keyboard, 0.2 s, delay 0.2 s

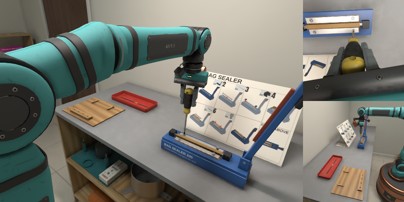R 145 300 642, -1 100 -1, -89 0 46, 33. Base. Camera 518, 1 42 91, 100 -2 0

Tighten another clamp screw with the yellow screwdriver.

> x10
